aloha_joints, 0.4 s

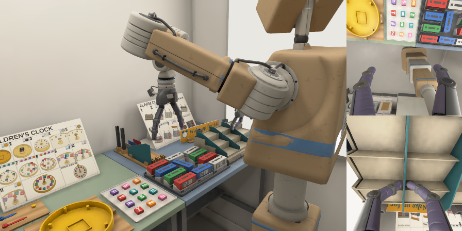R joints 82 63 -111 70 -41 1 17, 465 -552 109, 36 -3 -93, 12 99 2, 8, tips 0 -12 144, 0 13 146. L joints 118 23 -101 105 -84 25 -99, 368 179 338, 0 0 -100, 0 -100 0, 126, tips 0 75 146, 0 -74 147. Torso joints 666. Base. Camera -169 811 636, 60 -74 -29, -78 -62 -3
[2.062, 0.394, -1.758, 1.833, -1.460, 0.435, -1.721, 1.00, 0.000, 0.075, 0.146, 0.000, -0.074, 0.147, 1.426, 1.103, -1.939, 1.213, -0.716, 0.015, 0.296, 0.06, 0.000, -0.012, 0.144, 0.000, 0.013, 0.146, 0.666, 0.000, 0.000, 0.000]

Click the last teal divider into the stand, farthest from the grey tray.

[2.057, 0.395, -1.760, 1.835, -1.456, 0.429, -1.719, 1.00, 0.000, 0.075, 0.146, 0.000, -0.074, 0.147, 1.515, 1.131, -1.973, 1.268, -0.767, 0.014, 0.306, 0.10, 0.000, -0.015, 0.146, 0.000, 0.014, 0.147, 0.669, 0.000, 0.000, 0.000]
